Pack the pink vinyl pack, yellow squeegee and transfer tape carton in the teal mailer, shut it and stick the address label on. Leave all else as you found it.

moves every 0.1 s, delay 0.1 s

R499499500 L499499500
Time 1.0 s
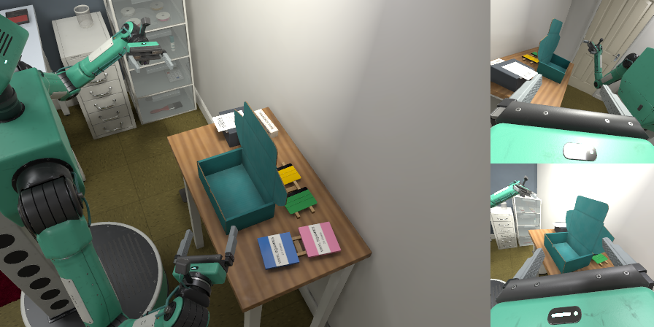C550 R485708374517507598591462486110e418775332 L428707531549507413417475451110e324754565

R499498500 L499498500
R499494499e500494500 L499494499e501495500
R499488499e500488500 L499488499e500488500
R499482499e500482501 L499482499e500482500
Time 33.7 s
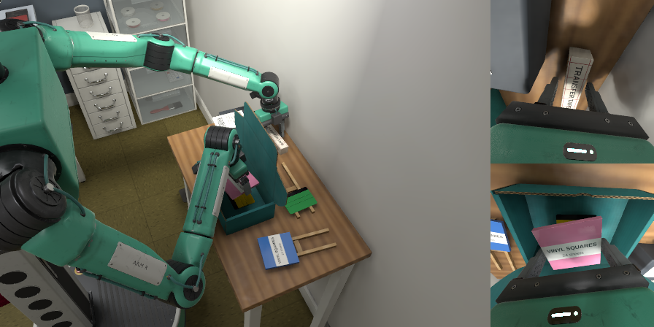C550 R498740440519597514439500579100e466722347 L533761500516597481588495546051e435681518

hold
R499499499
hold
R499500499 L499499499500500500478
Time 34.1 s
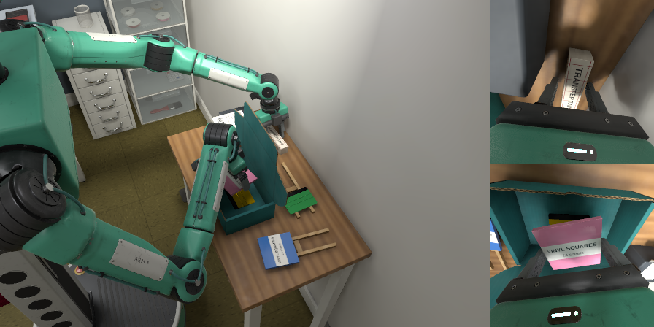C550 R497740442519597515437500578100e466722349 L533762500516597481588495546051e435682517

R500505498
R501513497
R500525497
R500534498
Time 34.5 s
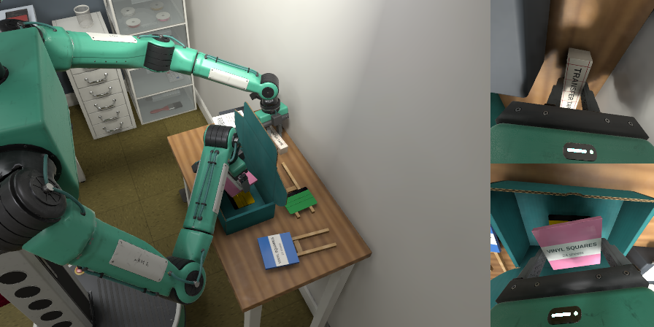C550 R497743442518597515437500578100e465722348 L533762500516597481588495546031e435682517

R500533498
R499527499 L499498500
R499519499
R499513499
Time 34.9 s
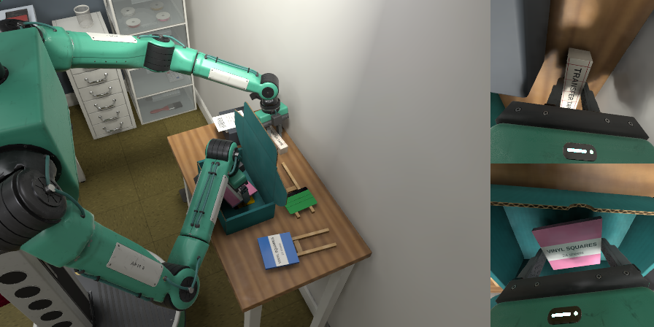C550 R498756442518597515437500578100e462725346 L533762500516597481588495546031e435682517

R500507499
R499504499500500499510
R499501499
R499500499500500500500
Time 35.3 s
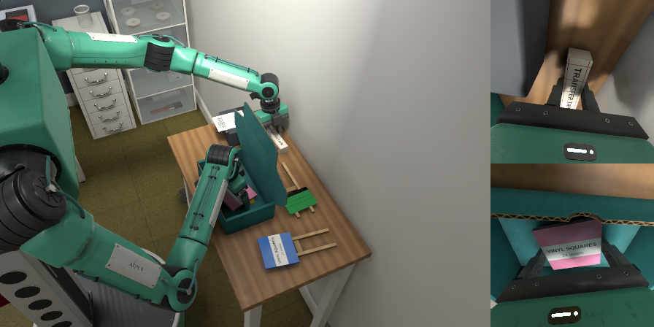C550 R498761442519597515437500578108e460726345 L533762501516597481588495546031e435682517

hold
R500497499 L499498499
R499490499 L499495499
R500481499 L499490499
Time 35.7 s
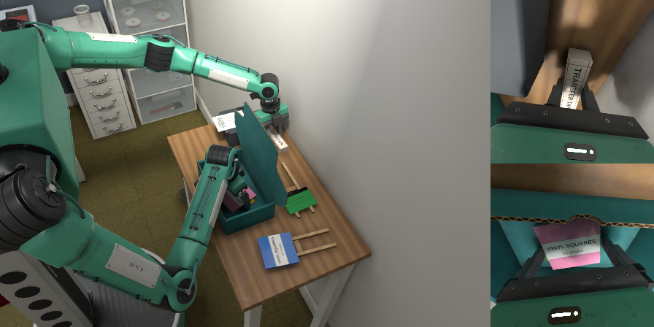C550 R498760442519597515437500578110e461726345 L533762500516597481588495546031e435682518

R502466496501498500500 L500478497501499498500e498489509
R504455490502495500500 L500466496502498495500e494484517
R509453480505491499500 L496454496504495492500
R513458472507487499460 L488448498505493491500
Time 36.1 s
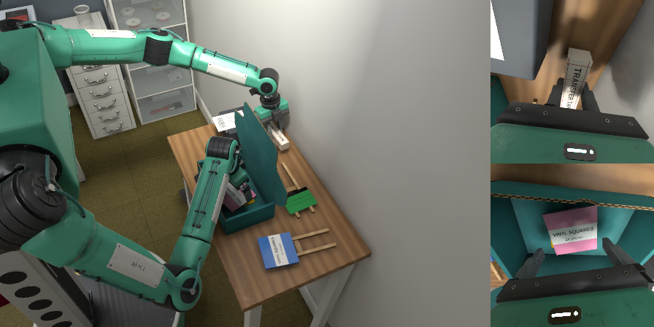C550 R499748440518597517435499576110e464724344 L533754500519597482588491548031e433678522

R516464464508484499460 L477449504504494493500
R517469461508483499460 L468455510502495498500
R517476459509483499460 L461461515500496502500
R516481458509483499500 L457465517498497505500e469481527
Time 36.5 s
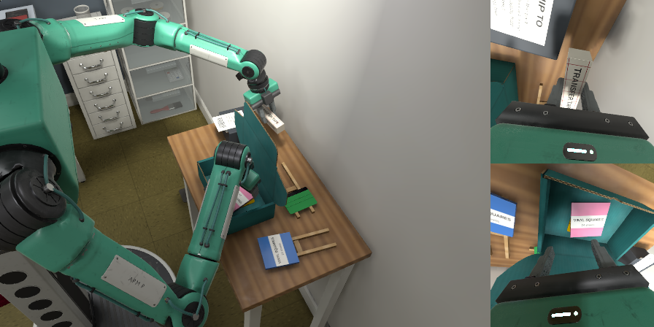C550 R505733426515594531420493559068e469718327 L525734501529595490582481554031e421669537

R516486458509483499500 L453468517498499506500e468481525
R516489459509484499500 L451470515497500507500e468483522
R517492464509484498500 L448473511497501508500e468485519
R519493471509484498500 L446476505497502509500
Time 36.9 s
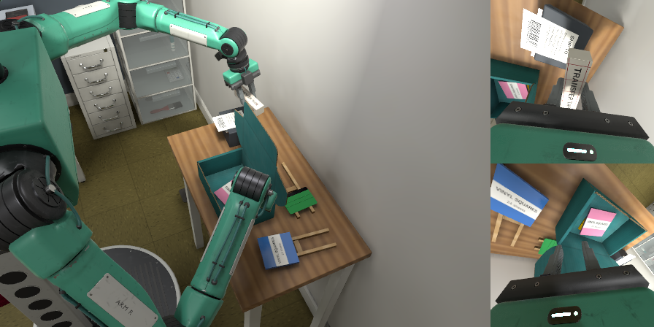C550 R513726407506588547407488534036e467711303 L503719509521597488582489557031e403660550

R520493479509484497500 L447482493496504509500
R520491486510484497500 L449489480496506508500
R521490493511484497500 L458498465497507507500
R521489496511484497500 L469506454498508505500
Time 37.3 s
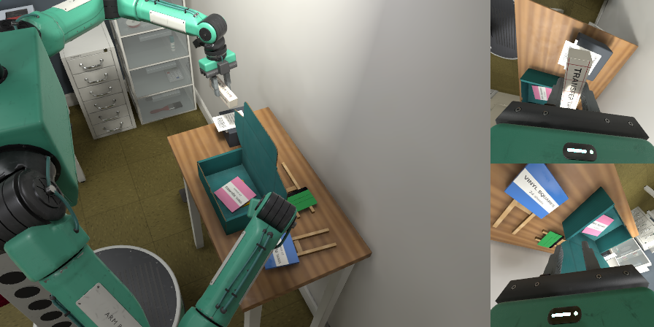C550 R522723399496580559401488509036e468707297 L482713504510598483585500552031e392658554

R519490499510484497500 L484513448498508503500e518510492
R517490501511485497500 L495517446498506501500e526513488
R514491504511485498500 L505518446498504500500e533514484
R512490505511485498500 L511519447499503499500
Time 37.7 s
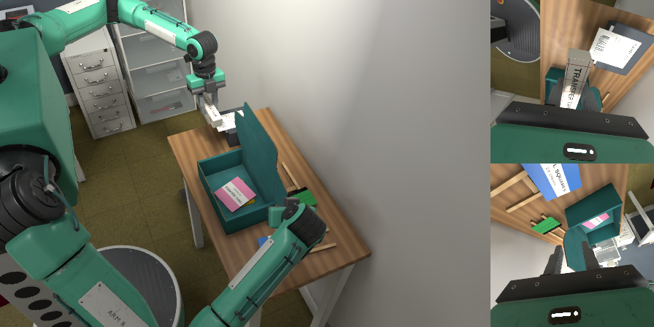C550 R529720399486572568401492488036e471706300 L476718485505598480590504544031e398661551

R511490506511485498500 L517519449499503498500
R509491506511486499500 L521519451499502497500
R506493505509489499500 L524519453
R503495504506493499500 L525520453499500498500
